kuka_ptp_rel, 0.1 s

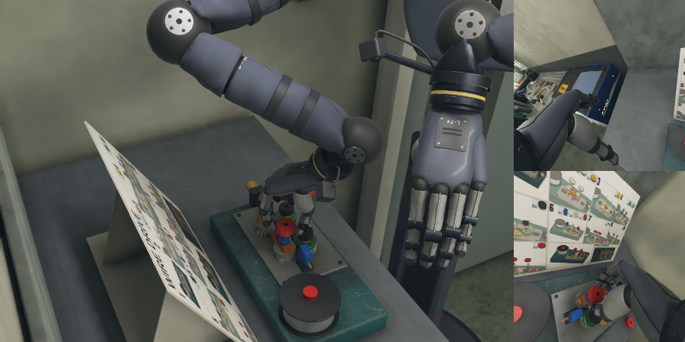R joints 67 47 -115 124 -125 104 6, 307 -278 1005, 0 0 -100, -12 -99 0, 30, tips 15 23 125, 24 68 126, 6 68 126, -10 40 66, -21 39 59. L joints 94 7 -94 101 -123 89 -85, 503 -78 1239, 0 0 -100, -100 0 0, 96, tips 15 12 123, 21 -106 124, 4 -106 125, -13 -107 122, -28 -104 102. Torso joints 931. Camera 1074 -126 1739, -76 -20 -62, -26 97 0

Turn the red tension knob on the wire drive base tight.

R: PTP_REL {A1 -0.14, A2 -0.09, A3 0.09, A4 -0.04, A5 -0.19, A6 0.14, A7 0.09}
R: GRIP(13.7)
L: PTP_REL {A1 -0.01, A2 0.08, A3 0.01, A4 -0.03, A5 0.01, A6 -0.07, A7 -0.08}
